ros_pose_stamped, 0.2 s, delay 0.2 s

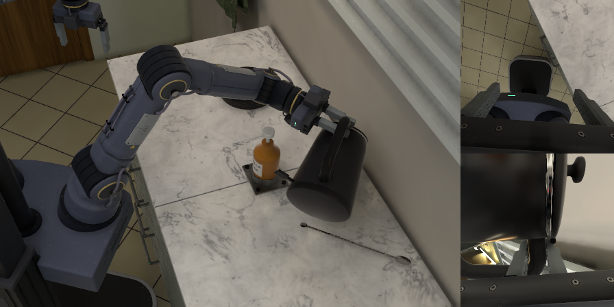R 256 -756 1187, -29 -95 -10, 94 -30 15, 24. L 375 -49 1203, 0 0 -100, 0 -100 0, 110. Camera -721 -723 2157, 64 16 -75, 25 -97 0
right_pose: {position: {x: 0.2557, y: -0.7556, z: 1.1867}, orientation: {x: 0.627, y: 0.396, z: -0.507, w: 0.440}}
right_gripper: {position: 0.0237}
left_pose: {position: {x: 0.3746, y: -0.0491, z: 1.2026}, orientation: {x: -1.000, y: 0.000, z: 0.001, w: 0.001}}
left_gripper: {position: 0.1100}

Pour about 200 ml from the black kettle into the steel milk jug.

right_pose: {position: {x: 0.2723, y: -0.7587, z: 1.1938}, orientation: {x: 0.594, y: 0.430, z: -0.546, w: 0.406}}
right_gripper: {position: 0.0002}
left_pose: {position: {x: 0.3745, y: -0.0486, z: 1.2026}, orientation: {x: -1.000, y: 0.000, z: 0.001, w: 0.001}}
